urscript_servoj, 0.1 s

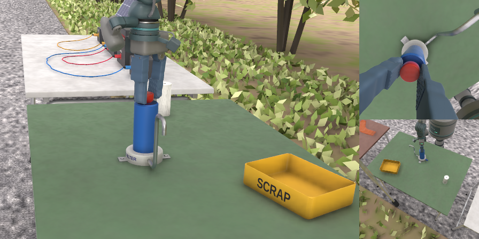R joints -13 36 109 1 34 -122, 536 115 956, 0 1 -100, -71 -70 0, 31. Torso joints 264. Camera 477 -971 1250, 13 94 -30, 99 -12 6
servoj([-0.2201, 0.6360, 1.9082, 0.0125, 0.5965, -2.1361])
rq_move(169)
set_torso([0.264])

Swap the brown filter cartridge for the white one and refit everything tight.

servoj([-0.2114, 0.6460, 1.8839, 0.0082, 0.6151, -2.6470])
rq_move(196)
